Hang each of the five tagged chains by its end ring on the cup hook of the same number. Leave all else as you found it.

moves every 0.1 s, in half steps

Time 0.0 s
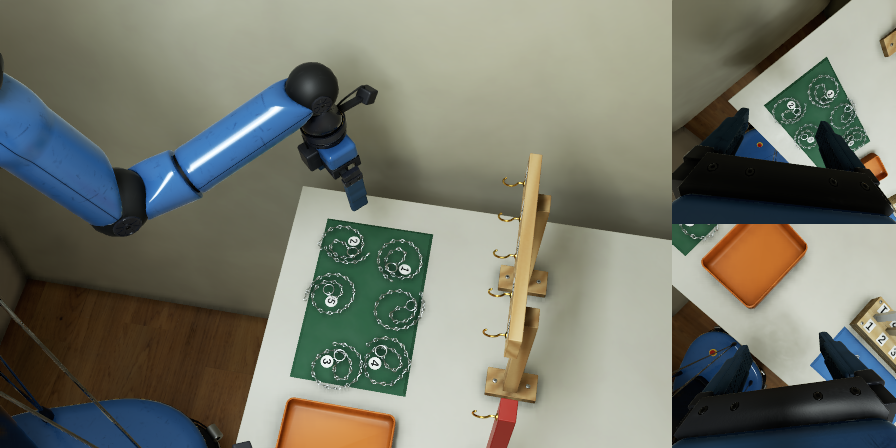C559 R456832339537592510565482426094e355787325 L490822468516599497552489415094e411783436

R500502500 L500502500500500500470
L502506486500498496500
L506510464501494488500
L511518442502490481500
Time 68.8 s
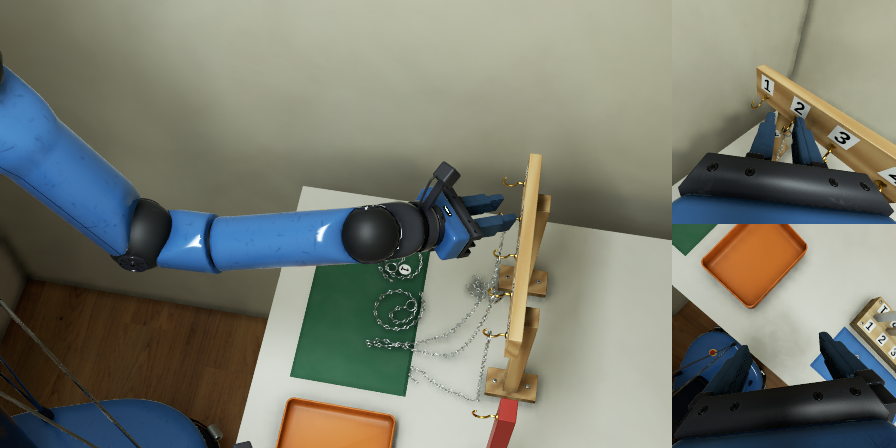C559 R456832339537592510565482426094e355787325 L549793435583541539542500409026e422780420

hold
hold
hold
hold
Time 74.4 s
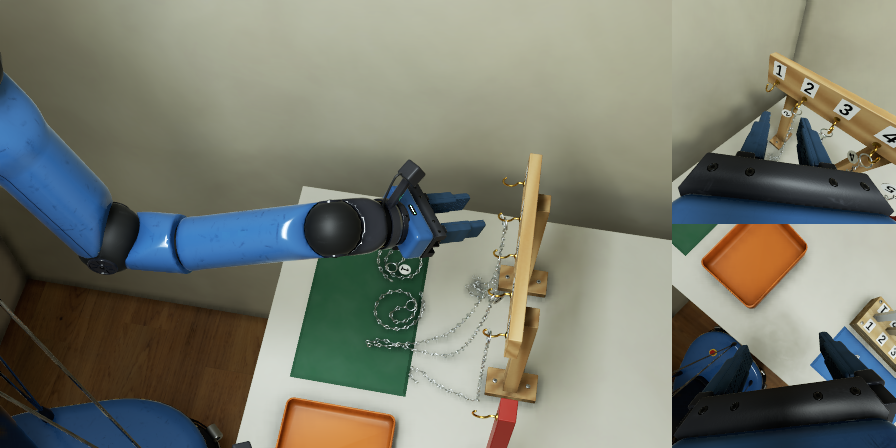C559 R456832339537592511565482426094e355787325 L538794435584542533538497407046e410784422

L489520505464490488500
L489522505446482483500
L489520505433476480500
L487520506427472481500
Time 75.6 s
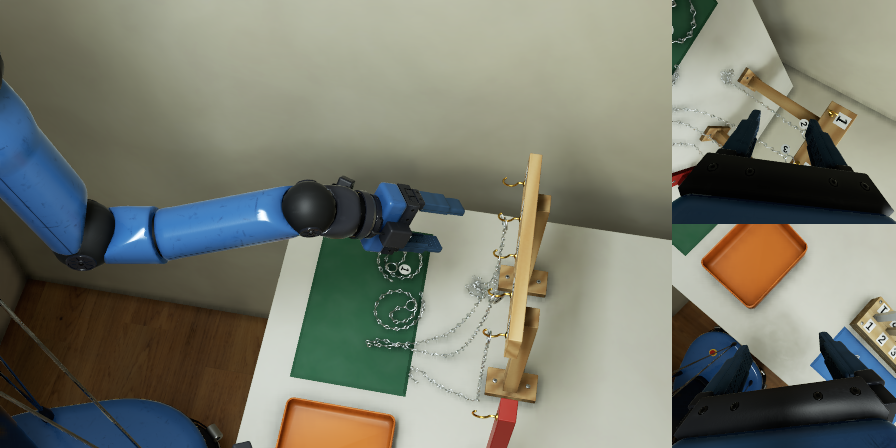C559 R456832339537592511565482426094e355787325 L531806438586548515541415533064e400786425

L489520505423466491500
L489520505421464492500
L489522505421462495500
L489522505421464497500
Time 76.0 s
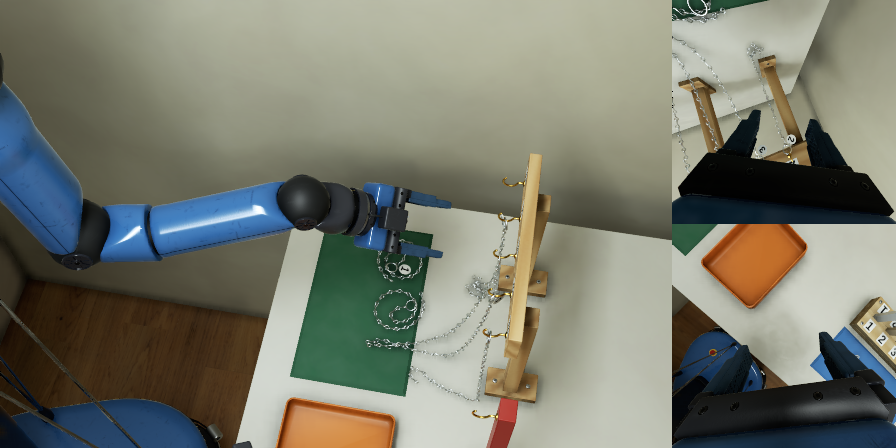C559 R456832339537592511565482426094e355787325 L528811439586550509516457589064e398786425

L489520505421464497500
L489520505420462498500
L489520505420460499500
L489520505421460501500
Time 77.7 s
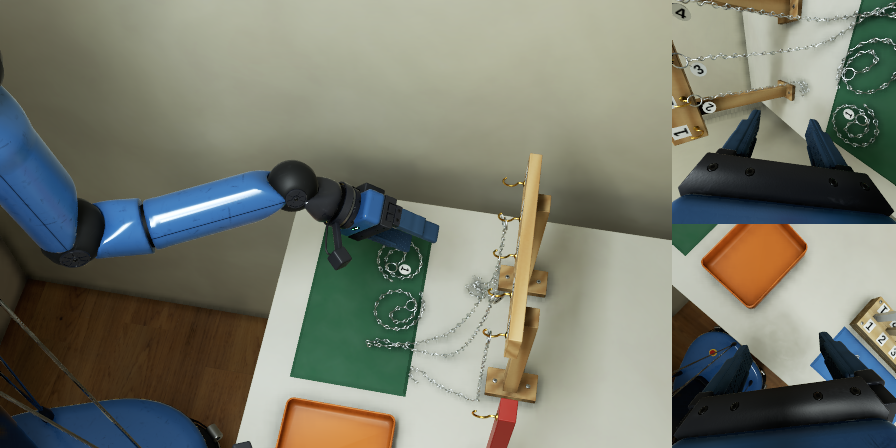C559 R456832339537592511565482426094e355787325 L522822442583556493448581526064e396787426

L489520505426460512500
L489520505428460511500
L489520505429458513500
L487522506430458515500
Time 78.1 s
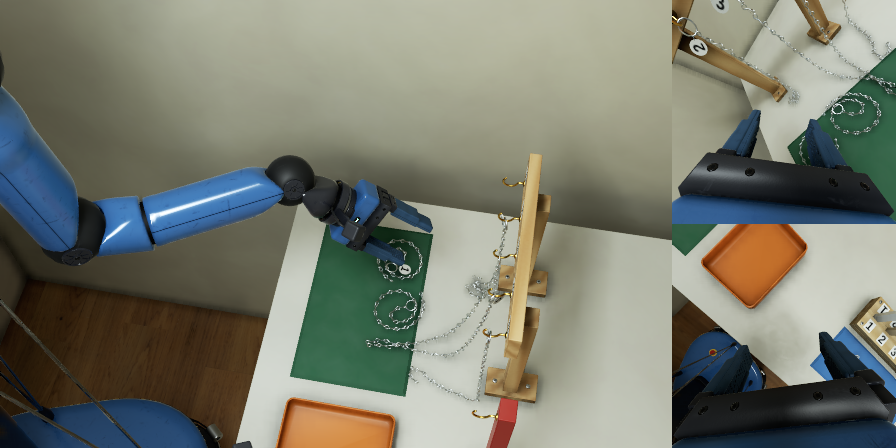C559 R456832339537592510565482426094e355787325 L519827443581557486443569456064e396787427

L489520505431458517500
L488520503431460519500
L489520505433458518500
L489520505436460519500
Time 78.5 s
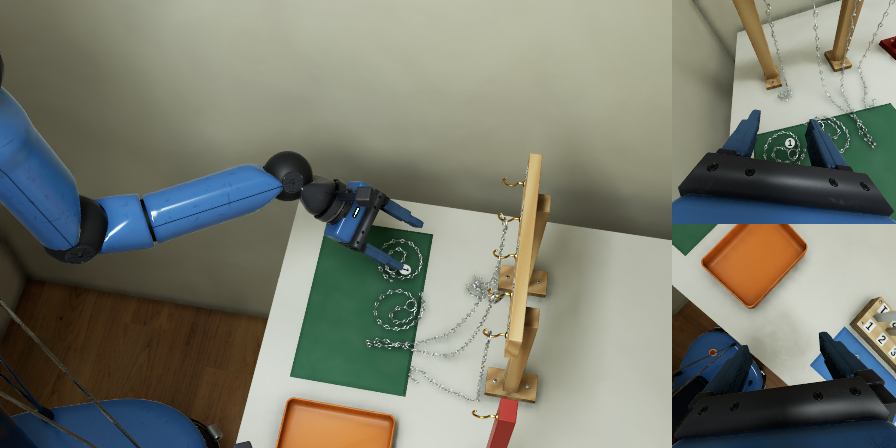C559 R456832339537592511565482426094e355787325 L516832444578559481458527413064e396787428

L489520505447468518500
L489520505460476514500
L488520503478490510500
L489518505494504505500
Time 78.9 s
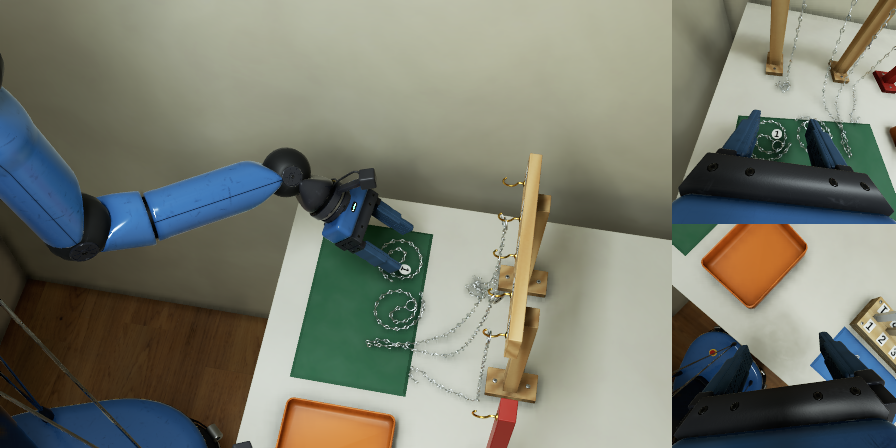C559 R456832339537592511565482426094e355787325 L514835445576561476470500405064e397786428

L489520505501510502500
L488520503502510504500
L491516504502506504500
L493514503501506502500
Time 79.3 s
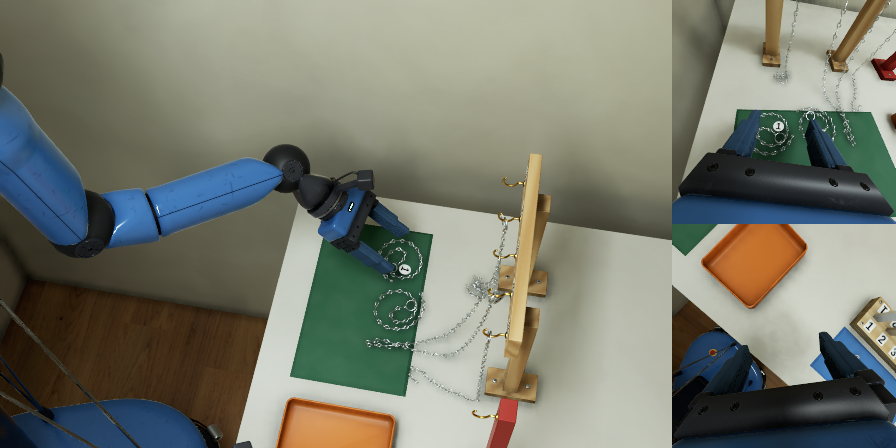C559 R456832339537592510565482426094e355787325 L512839446573563472464500407064e398786430

hold
L498506501
hold
hold
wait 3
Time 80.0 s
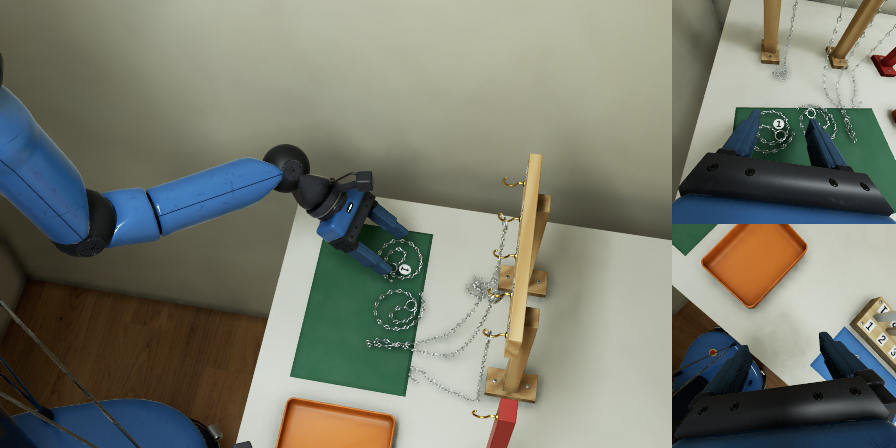C559 R456832339537592510565482426094e355787325 L511840446572563470462500407064e399786430

hold
hold
L500508500498500501497
L502514499495500503500
L504518498493500503500
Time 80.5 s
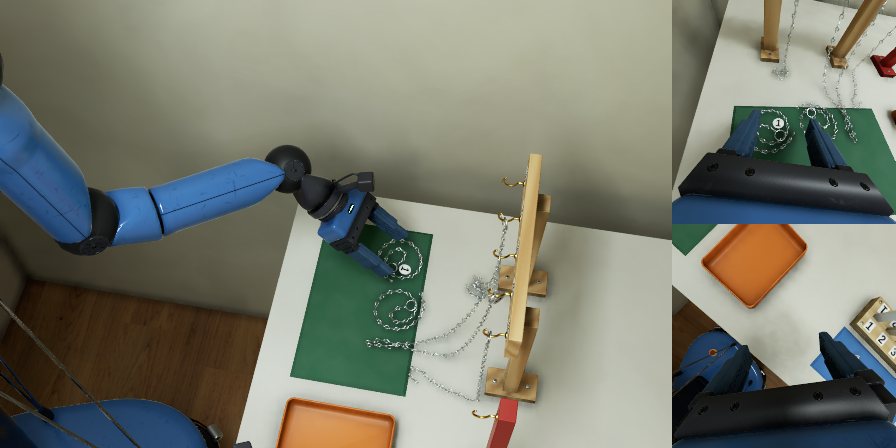C559 R456832339537592511565482426094e355787325 L512842446571563469462497407064e400786430

L504518498495502503500
L503520497495502503500
L502520499493500503497
L502520499
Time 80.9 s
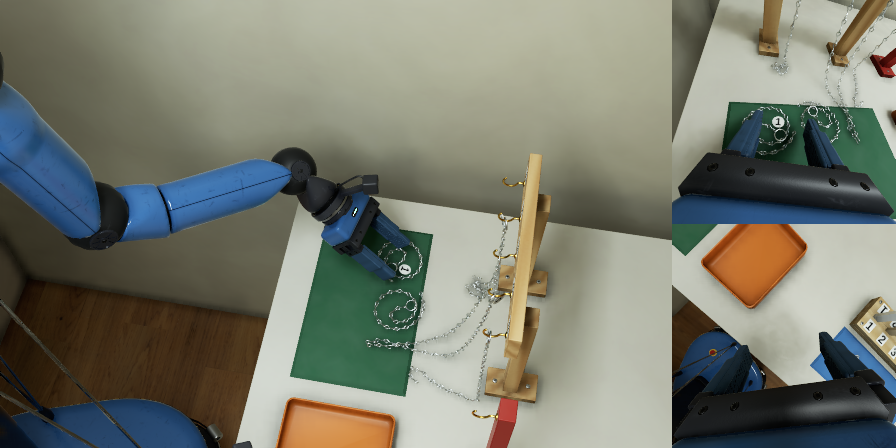C559 R456832339537592510565482426094e355787325 L512846446570562465462491408058e403785432

L501522497496500502497
L501522497
L500520500500500500497
hold
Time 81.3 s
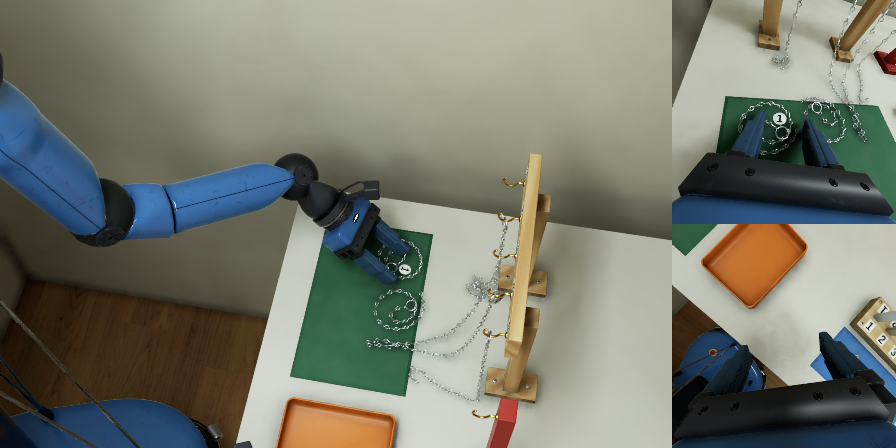C559 R456832339537592510565482426094e355787325 L513850446570562465462490408052e405785433

L500506500501500502497
hold
L500506500498500501497
hold
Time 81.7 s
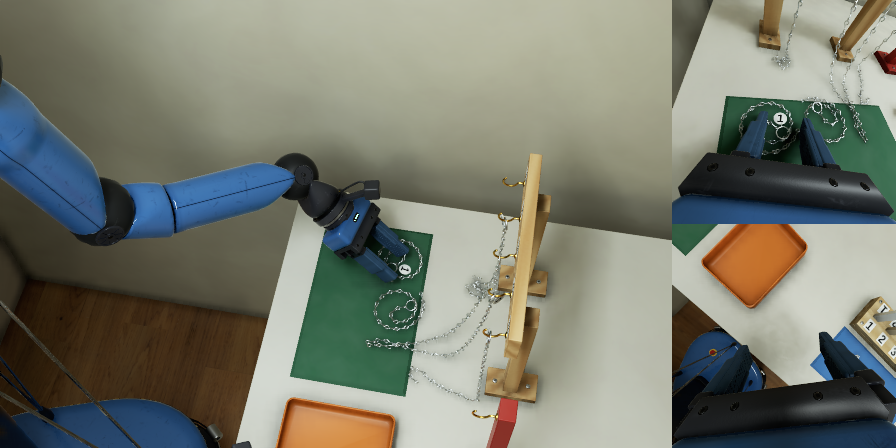C559 R456832339538592511565482426094e355787325 L513850446570562464462490408045e405785433

L499506498500500500497
hold
L499506498501500502497
hold
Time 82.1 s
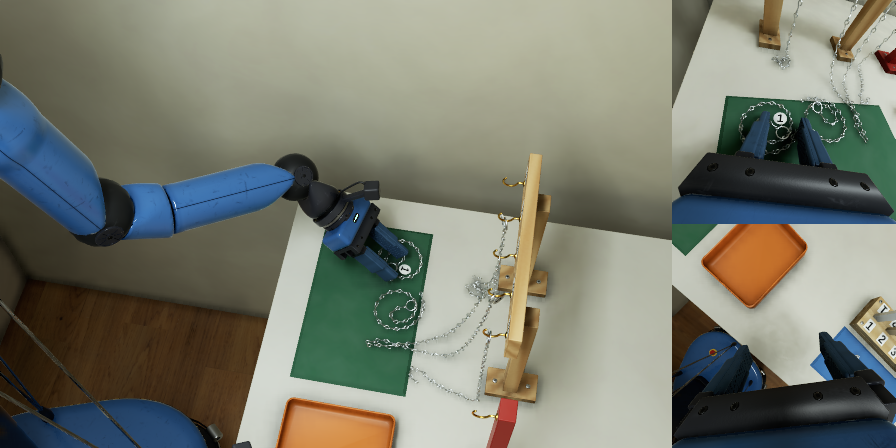C559 R456832339537592510565482426094e355787325 L513850446570563465462491408040e405785433

L499504498498500501497
hold
L501506502500500500497
hold
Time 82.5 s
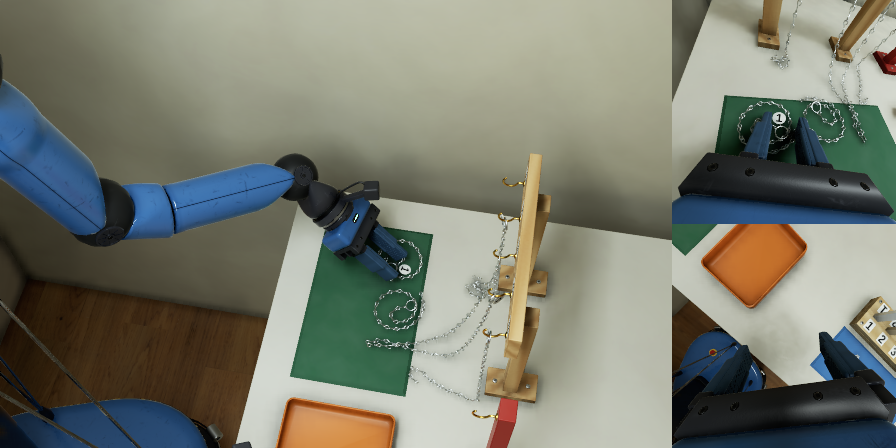C559 R456832339538592511565482426094e355787325 L512850445569562464462490408034e405785433

L501504502501500502497
hold
L501506502502500499497
hold
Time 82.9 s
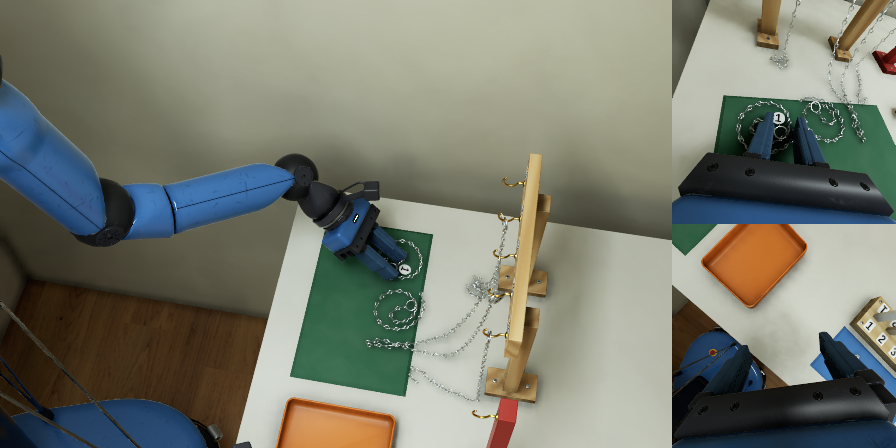C559 R456832339537592511565482426094e355787325 L512850445569562464461490408029e405785433

L502504504503498501497
hold
L502506504500500500497
hold
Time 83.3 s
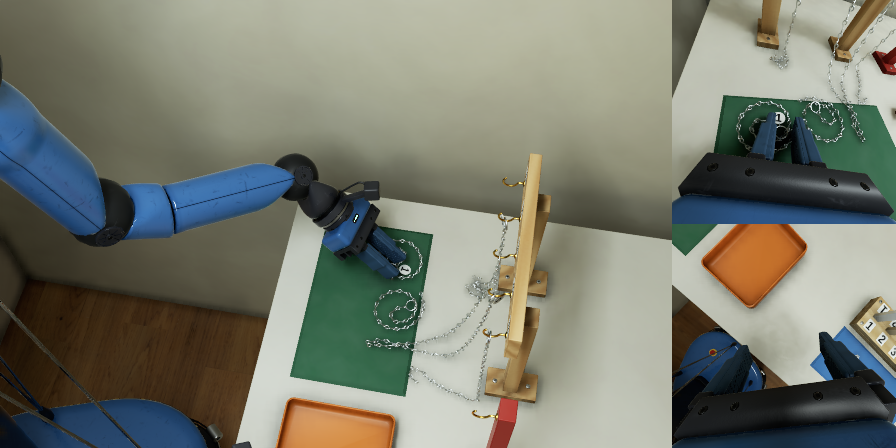C559 R456832339538592511565482426094e355787325 L512850445569562464462489408024e405785433

L502506504502500499497
hold
L502506504503498501497
hold
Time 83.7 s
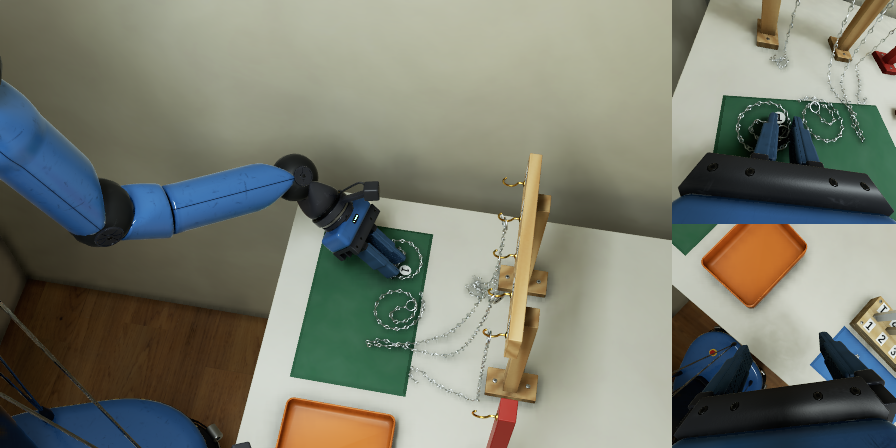C559 R456832339538592511565482426094e355787325 L512850445569562464462489408020e405785433

L503506505502500499497
hold
L503506505503498501500
hold
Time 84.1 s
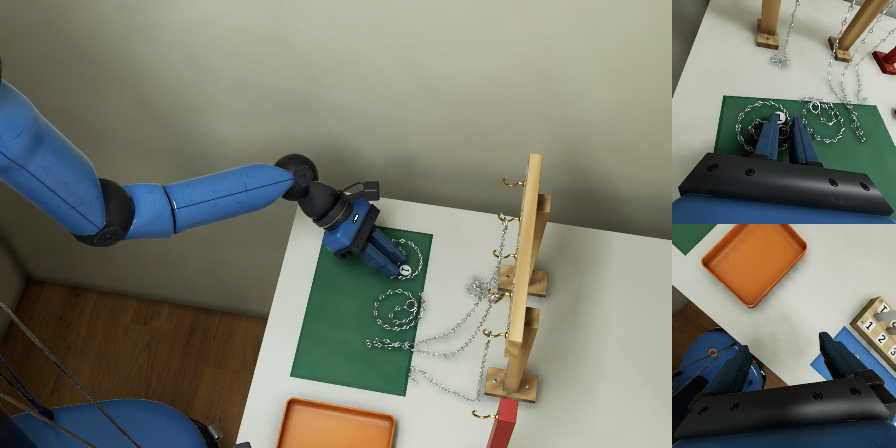C559 R456832339538592511565482426094e355787325 L512850445569563464462489408019e405785433

hold
L502492504507504497500
L502476504511508495500
L503462501513508494500
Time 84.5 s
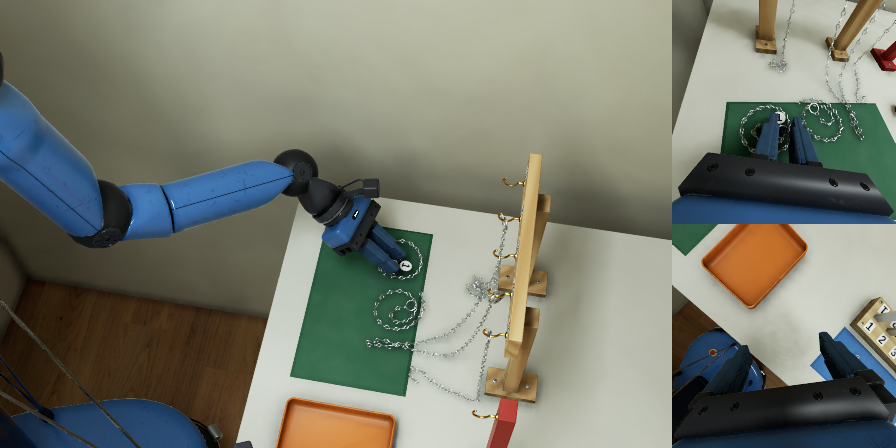C559 R457832339537592510565482426094e355787325 L513846446569563465458495409019e404785433

L502448499513506494500
L506428499507498497500
L512410501503488497500
R500502500 L517400503501482497500
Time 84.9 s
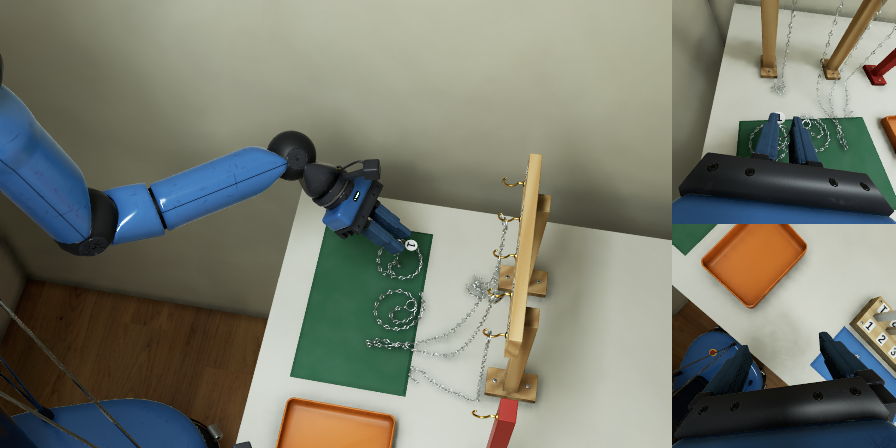C559 R456832339537592510565482426094e355787325 L514829446572563471462501407019e400786430

R501502502 L517398503500480500500
L520396504499480498500
L520396504499480498500
L522396505499478498500
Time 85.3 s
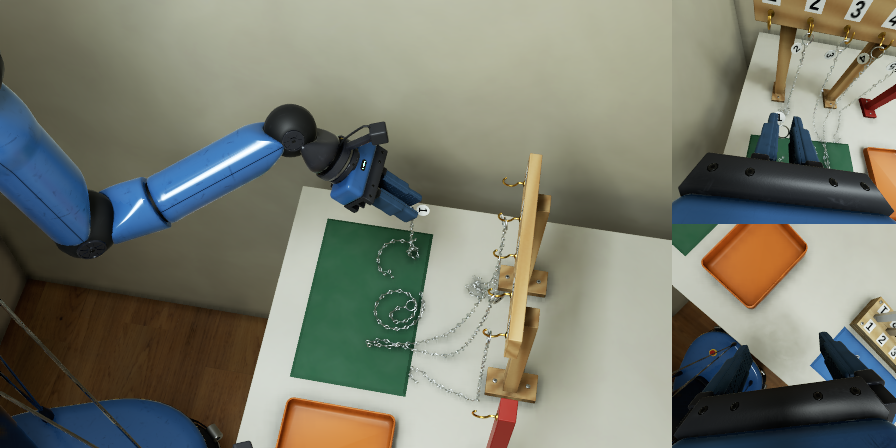C559 R457832339537592510565482426094e355787325 L518808447576562481475501403019e400786429

L527398505500478496500
L536402507501478488500
L549412510502478481500
L560446510504480476500
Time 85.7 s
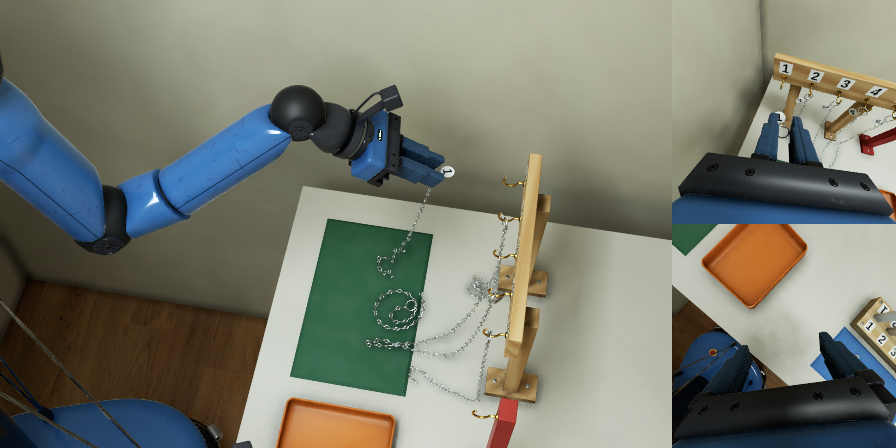C559 R456832339537592510565482426094e355787325 L528784449585553498495504400019e407785430

L565480512506482471500
L565504512509486467500
L560516510510490469500
L541518508507492477500
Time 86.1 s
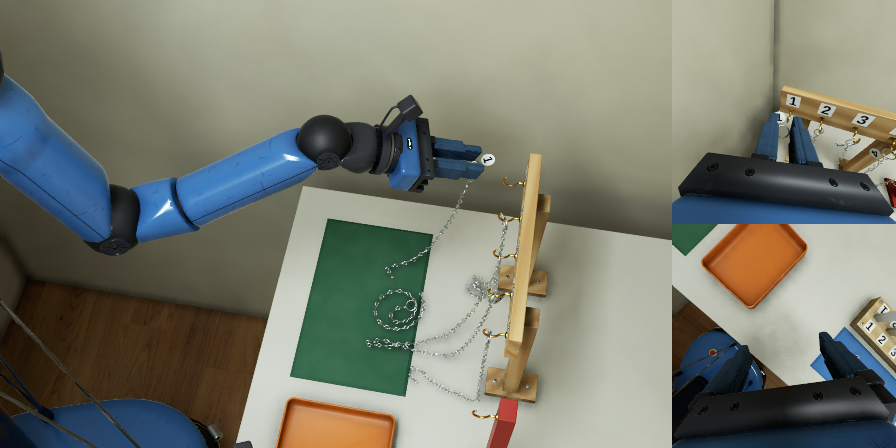C559 R457832339537592510565482426094e355787325 L542785451594534509506510401019e410784429

L524514504507494486500
L512508503505498491500
L505504502
L503504501499498498500
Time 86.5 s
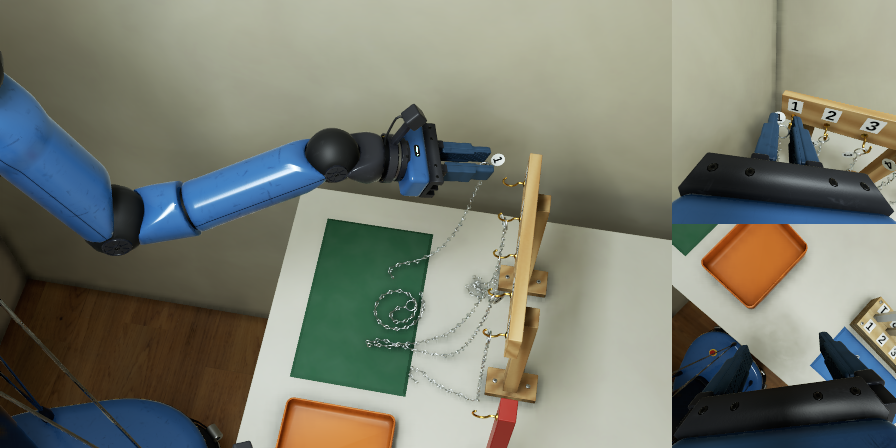C559 R457832339537592510565482426094e355787325 L544786452595528512509512401019e411784429

hold
hold
hold
hold
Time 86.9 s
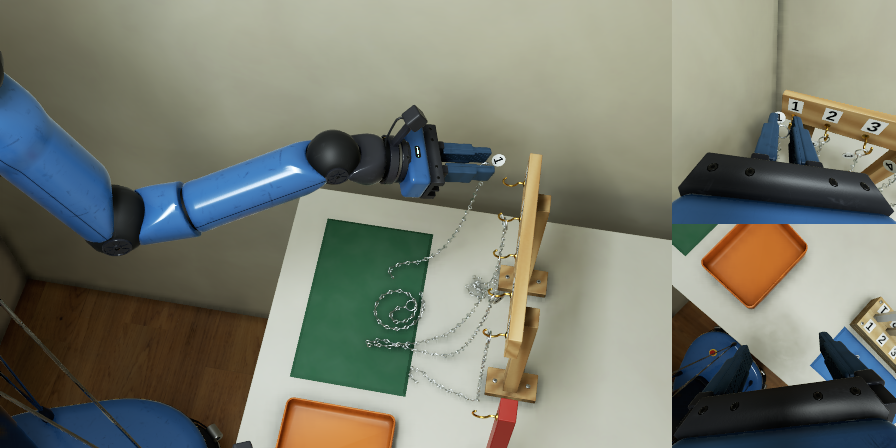C559 R457832339537592510565482426094e355787325 L545786451595528512509511401019e411784429

hold
hold
hold
hold
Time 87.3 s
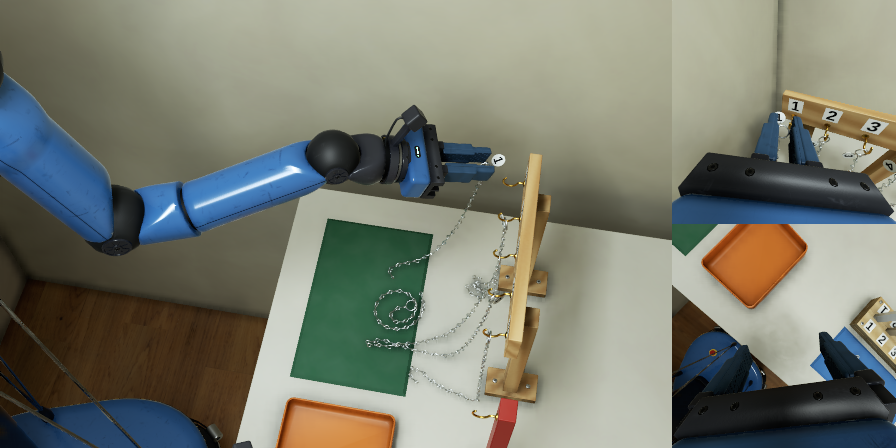C559 R457832339537592510565482426094e355787325 L545786451595528512509511401019e411784429

hold
hold
hold
hold
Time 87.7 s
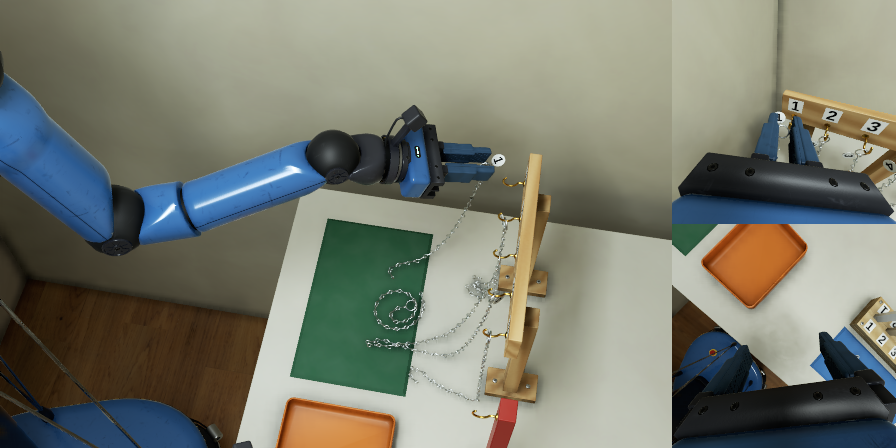C559 R457832339537592510565482426094e355787325 L545786451595528512509511401019e411784429

hold
hold
L514502496
L529504491502502499500
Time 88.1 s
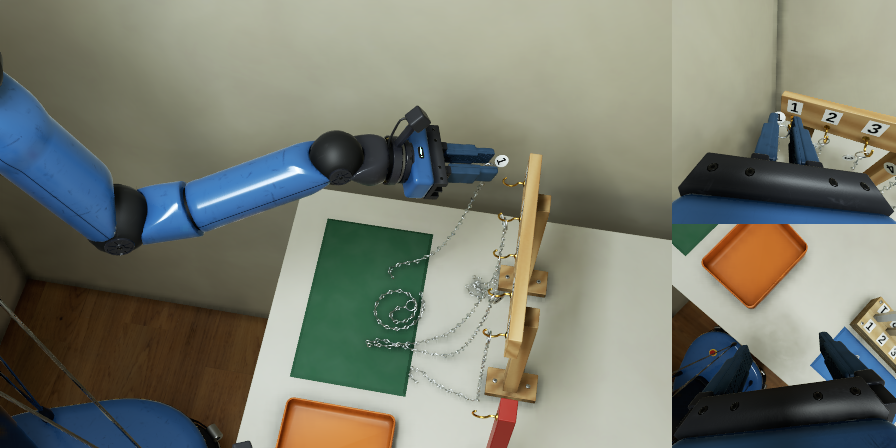C559 R456832339537592510565482426094e355787325 L547786451595528512509511401019e412783429

L533506491
L527508492
L515512495
L505514497
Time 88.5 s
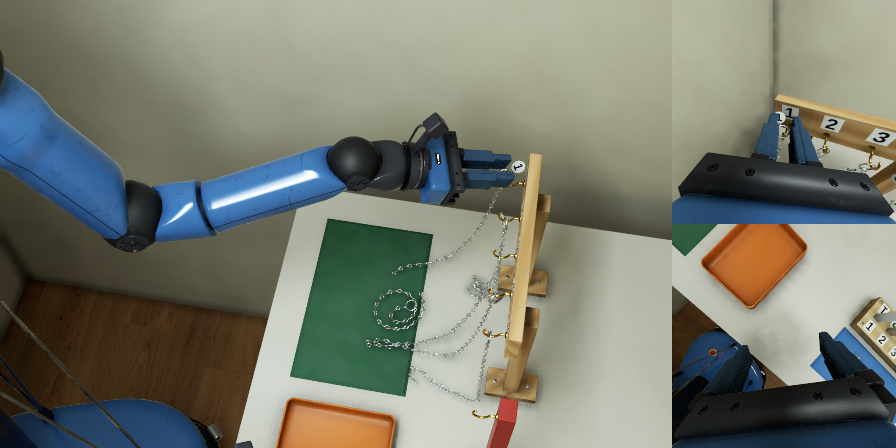C559 R457832339537592510565482426094e355787325 L552788450595527512508512401019e417782429

L500518500
L498520501
L498518501
L500514500500500500506
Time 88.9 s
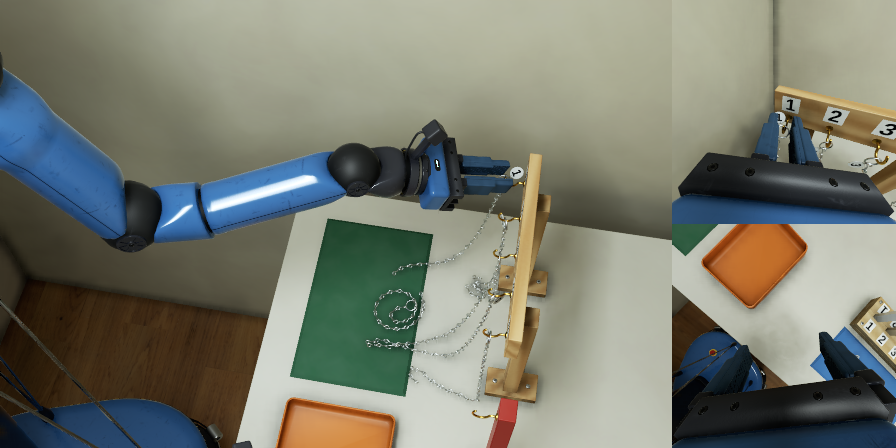C559 R456832339537592510565482426094e355787325 L552792450595527511508512401019e417782429

hold
hold
hold
hold
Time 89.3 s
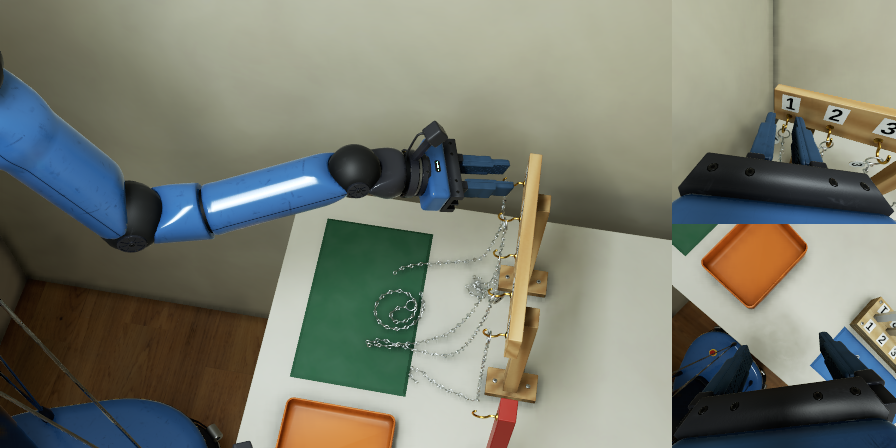C559 R457832339537592510565482426094e355787325 L552792450596527511508512401025e417782429

hold
hold
hold
hold
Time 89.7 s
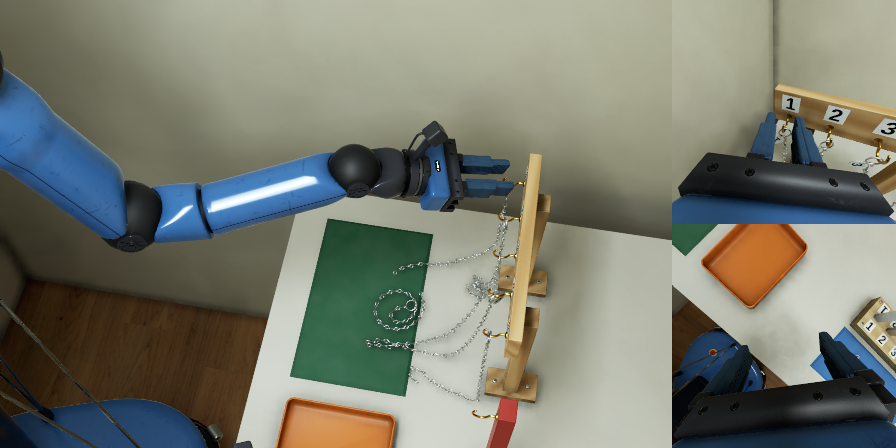C559 R457832339537592510565482426094e355787325 L552792450596527511508512401025e417782429

hold
hold
hold
hold
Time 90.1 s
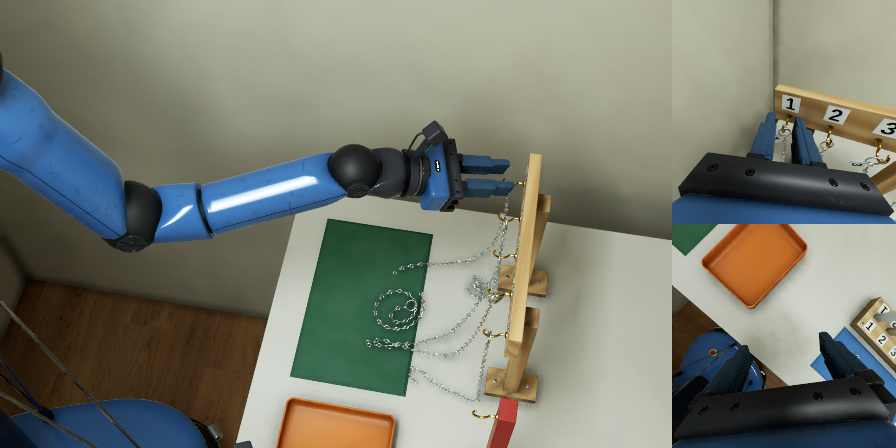C559 R457832339537592510565482426094e355787325 L552792450596527511508512401025e417782429

hold
hold
hold
hold
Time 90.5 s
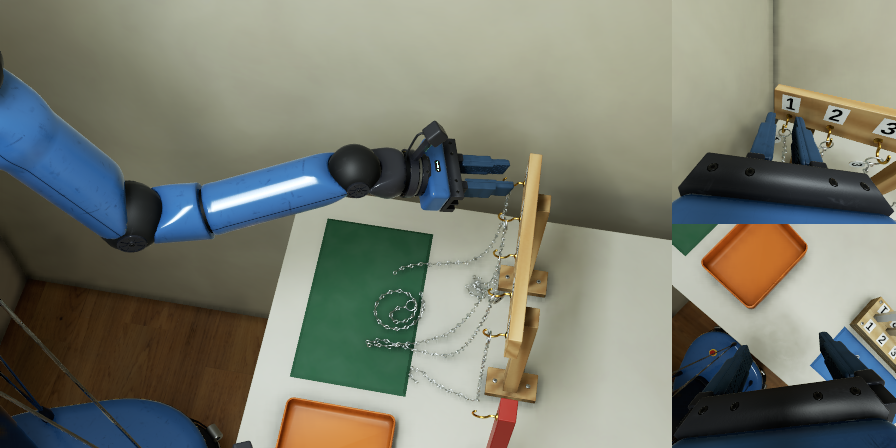C559 R457832339537592510565482426094e355787325 L552792450596527511508512401025e417782429

hold
hold
hold
hold
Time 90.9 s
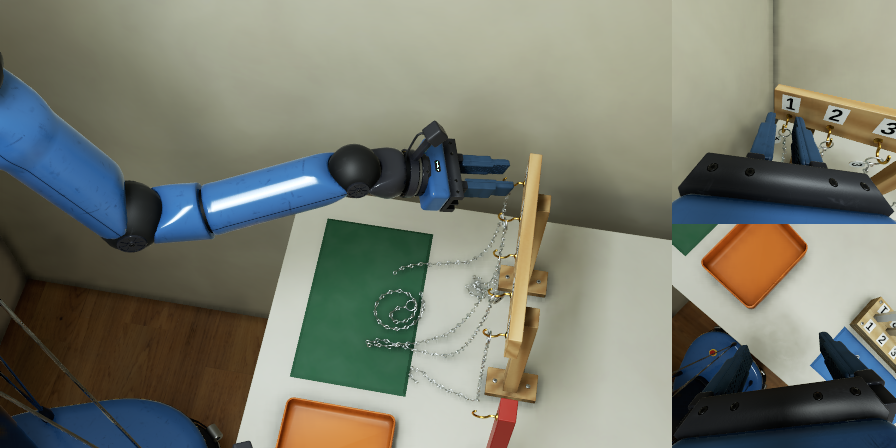C559 R457832339537592510565482426094e355787325 L552792450596527511508512401025e417782429

L496502500
L478498501
L461492501498500501540
L447490496496500506540
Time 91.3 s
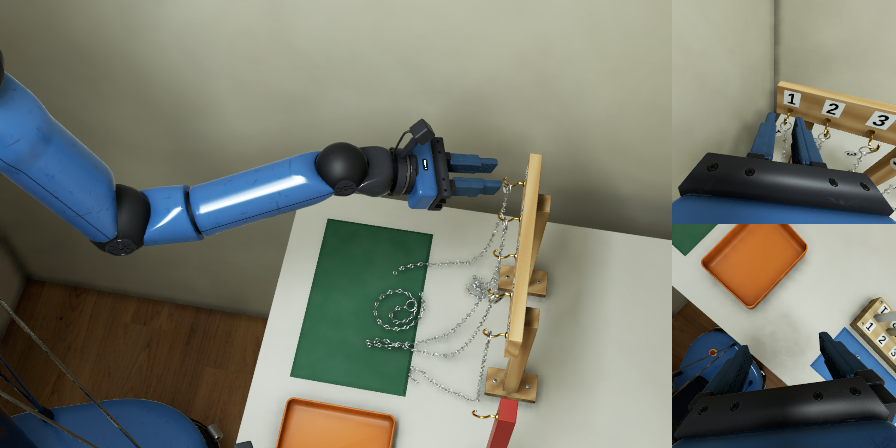C559 R457832339537592510565482426094e355787325 L546791449595528511508511401025e413783429

L440490486497500512540
L444494473502502519540
L450496464508504527540
L454498462510504531540
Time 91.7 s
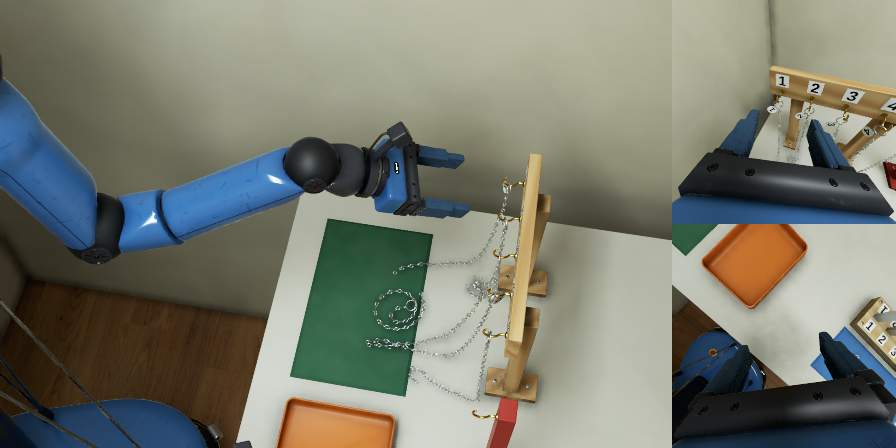C559 R456832339537592510565482426094e355787325 L535789444591541511505514401068e405785427

L459498464506504528500
L469500475503504521500
L480502485502504514500
L490502492
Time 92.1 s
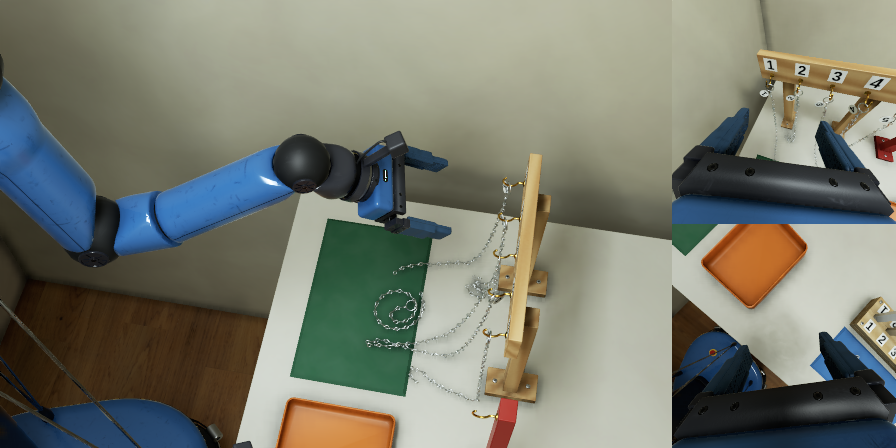C559 R457832339537592511565482426094e355787325 L528789439583555510500518402094e404785426

L496500495502500504500
L498502496501500502500
hold
hold
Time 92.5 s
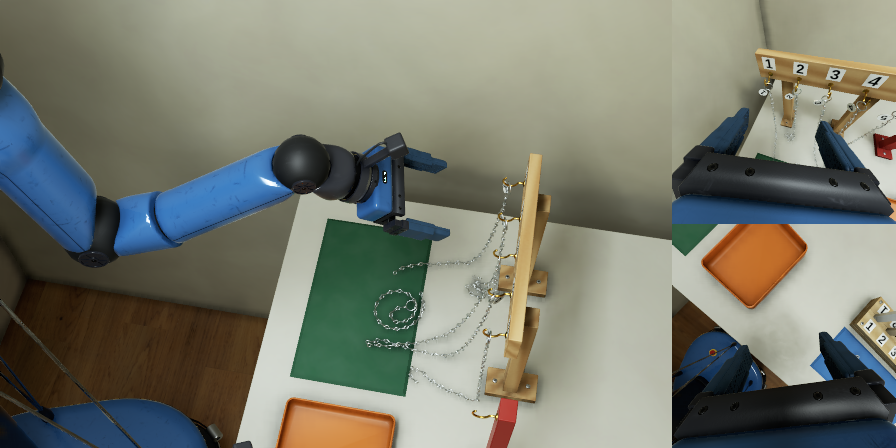C559 R457832339537592511565482426094e355787325 L527789438582556510499519402094e404785426

hold
hold
hold
hold
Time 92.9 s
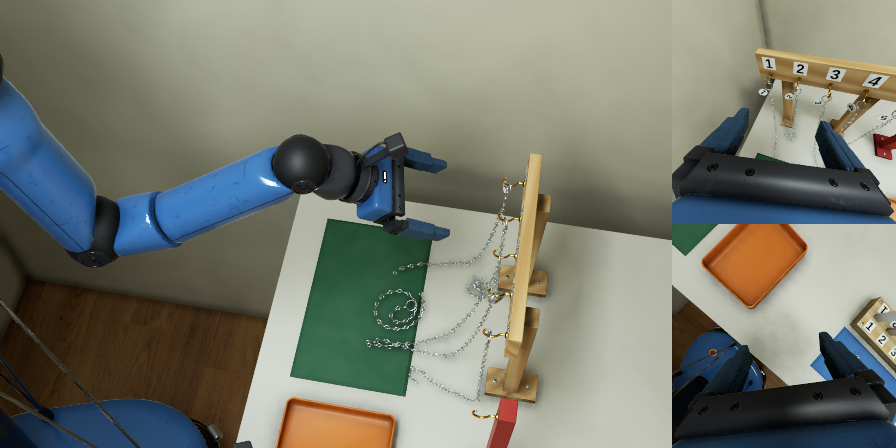C559 R457832339537592510565482426094e355787325 L527789438582556510499519402094e404785426

hold
hold
hold
hold
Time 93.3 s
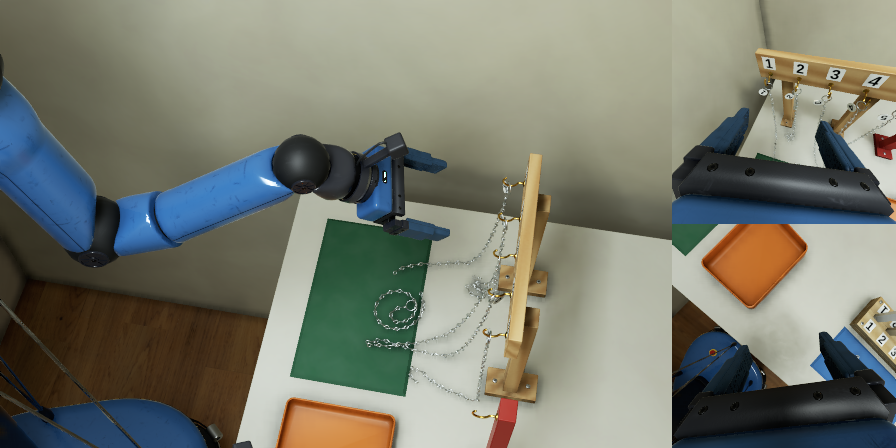C559 R457832339537592510565482426094e355787325 L527789438582556510499519402094e404785426

done
